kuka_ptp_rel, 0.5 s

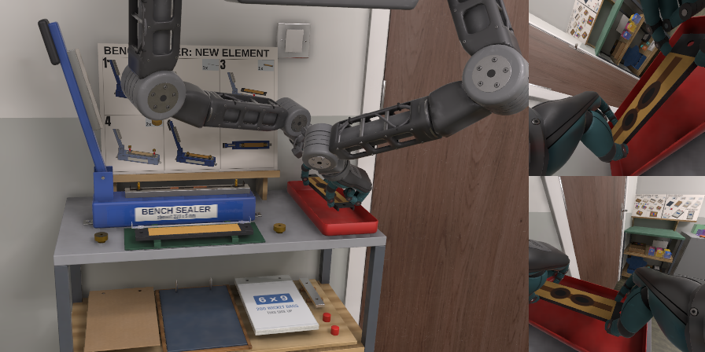R joints -42 8 -38 104 -68 -79 155, 176 -157 58, 50 1 -87, 5 -100 2, 23, tips 16 21 124, 16 72 125, 6 45 63, -10 43 55. L joints 13 8 -70 84 2 -37 -21, 339 -148 57, 45 2 -89, -5 100 -1, 22, tips 15 -21 124, 16 -72 125, 6 -45 63, -10 -43 56. Torso joints 566. Base. Camera -1015 331 504, 93 -23 -29, -23 -97 4

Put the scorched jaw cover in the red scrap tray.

R: PTP_REL {A1 3.05, A2 -1.54, A3 0.70, A4 -7.98, A5 -0.02, A6 2.63, A7 4.05}
R: GRIP(7.7)
L: PTP_REL {A1 -0.29, A2 -1.92, A3 -0.05, A4 -7.74, A5 -0.99, A6 6.02, A7 0.13}
L: GRIP(7.4)
